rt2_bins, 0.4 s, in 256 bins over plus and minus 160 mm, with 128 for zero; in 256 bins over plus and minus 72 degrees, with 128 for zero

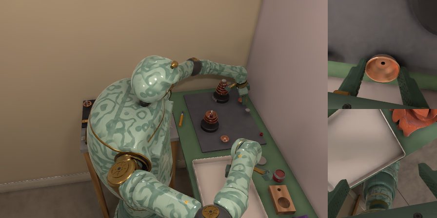R 395 -116 263, 0 0 -100, 0 -100 0, 110. L 473 641 33, 25 7 -97, -26 97 0, 49. Base. Camera 247 -686 1168, -14 71 -69, 98 19 0

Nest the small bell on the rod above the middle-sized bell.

0 128 128 128 128 128 128 0 104 94 166 127 128 114 151 128 128 128
